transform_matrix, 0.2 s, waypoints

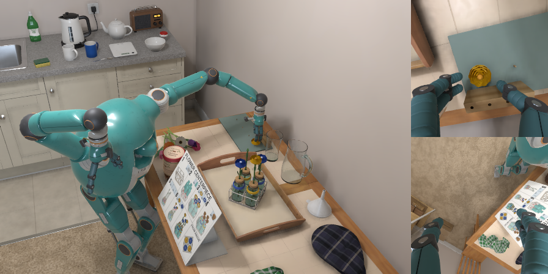R 283 -429 505, 0 0 -100, 0 100 0, 126, tips 0 -75 146, 12 74 147, -12 74 147. L 471 615 78, 0 0 -100, -53 85 0, 59, tips 0 39 145, 12 -38 147, -12 -37 146. Base. Camera 1044 -1218 1454, -35 72 -59, 89 46 2
right matrix: -1.000 0.001 0.002 0.283 0.001 1.000 0.001 -0.429 -0.002 0.001 -1.000 0.505; gripper: 0.126; thumb: 0.000 -0.075 0.146; index: 0.012 0.074 0.147; middle: -0.012 0.074 0.147
left matrix: -0.847 -0.532 -0.001 0.471 -0.532 0.847 -0.003 0.615 0.002 -0.002 -1.000 0.078; gripper: 0.059; thumb: 0.000 0.039 0.145; index: 0.012 -0.038 0.147; middle: -0.012 -0.037 0.146
base: 0.000 0.000 0.000

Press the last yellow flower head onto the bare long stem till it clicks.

right matrix: -1.000 0.001 0.002 0.283 0.001 1.000 0.000 -0.428 -0.002 0.000 -1.000 0.505
left matrix: -0.847 -0.532 0.000 0.471 -0.532 0.847 -0.002 0.616 0.001 -0.002 -1.000 0.053; gripper: 0.060; index: 0.012 -0.039 0.147; middle: -0.012 -0.038 0.146
